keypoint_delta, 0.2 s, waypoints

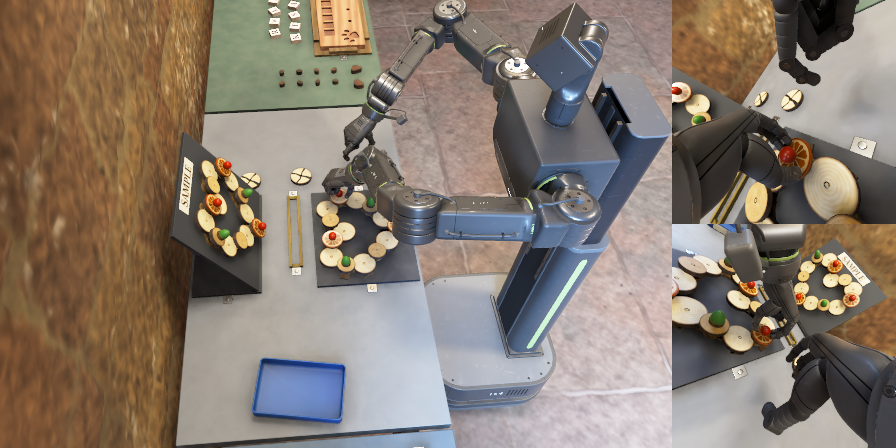R 69 1156 1114, 0 100 0, -82 0 -57, 41, tips 13 3 98, 13 76 99, 5 36 62, -8 34 56, -18 33 50. L 16 1204 1012, 0 100 0, 90 0 -43, 30, tips 13 -18 104, 20 -60 106, 5 -61 105, -9 -34 55, -18 -33 50. Base. Camera 1259, 0 80 60, 100 -1 0

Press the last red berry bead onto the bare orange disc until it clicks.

R500500500503499502496499496t500499500i500501502m500500499r500502498l500500498 L500483500504500498496500501t501500500i500500500m500500500r500501501l500500499 B500500500
